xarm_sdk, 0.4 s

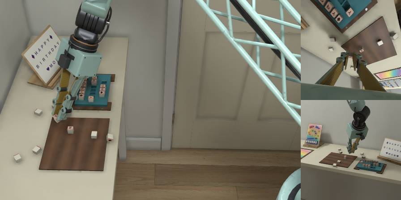R 710 -500 69, 35 33 -88, -68 73 0, 17. Base. Camera 406 424 1035, 1 -71 -70, -100 -2 1
arm.set_servo_cartesian([710.2, -499.5, 69.3, 180.0, 28.8, -137.0])
arm.set_gripper_position(81)
base.move(0.0, 0.0, 0.0)

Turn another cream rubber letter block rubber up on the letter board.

arm.set_servo_cartesian([714.4, -497.8, 48.0, 179.9, 35.2, -129.0])
arm.set_gripper_position(44)
base.move(-0.1, 0.0, 0.0)
